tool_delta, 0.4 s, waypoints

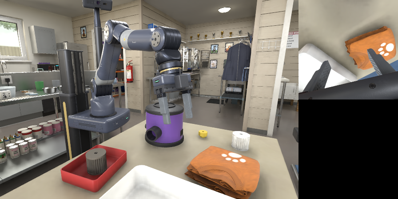R 82 145 441, 15 96 -22, 82 1 58, 78. Base. Camera 299, 0 21 98, 100 1 0

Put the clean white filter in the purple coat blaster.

R477645543492500476500 B500500500
